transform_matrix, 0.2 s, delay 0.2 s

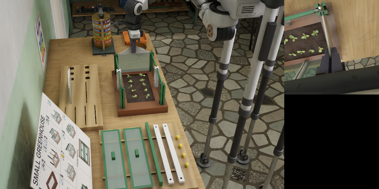R 619 -138 166, 1 0 -100, -1 -100 0, 3. Base. Camera 830 1316 1013, -14 -78 -61, -99 17 1
matrix: 1.000 -0.013 0.005 0.619 -0.013 -1.000 -0.003 -0.138 0.005 0.002 -1.000 0.166; gripper: 0.003
base: 0.000 0.000 0.000

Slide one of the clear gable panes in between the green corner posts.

matrix: 1.000 -0.014 0.006 0.619 -0.014 -1.000 -0.003 -0.138 0.006 0.003 -1.000 0.163; gripper: 0.020
